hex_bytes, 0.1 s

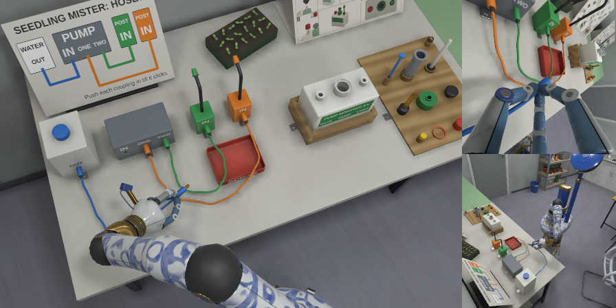R -133 1123 370, 48 58 66, 87 -41 -27, 1, tips 0 -10 146, 4 3 144, -9 7 147. Base. Camera 1242, 2 91 40, 100 -2 0

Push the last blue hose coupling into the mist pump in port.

8407797FE89087277CFFF800800800800800800800800800800800800
